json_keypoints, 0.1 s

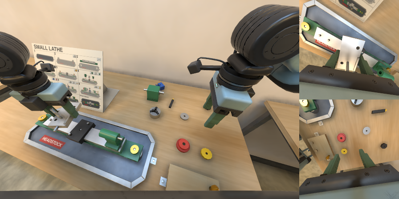R 378 -178 189, 1 0 -100, 95 -30 0, 61. L 405 296 151, 1 -1 -100, 0 -100 1, 56. Base. Head 0 46. Camera 198 0 442, 69 0 -72, 0 -100 0
{"right": {"points": [377.0, -178.7, 308.6, 339.2, -166.1, 188.4, 416.2, -190.7, 188.8]}, "left": {"points": [403.5, 296.4, 270.9, 404.5, 257.8, 151.1, 404.8, 333.5, 150.6]}, "base": [0.0, 0.0, 0.000], "head": [0.001, 0.808]}

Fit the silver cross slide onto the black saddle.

{"right": {"points": [376.6, -179.1, 308.6, 338.8, -166.5, 188.4, 415.8, -191.1, 188.8]}, "left": {"points": [403.1, 296.6, 271.5, 404.3, 263.0, 151.7, 404.3, 328.7, 151.4]}, "base": [-1.3, 1.3, -0.003]}
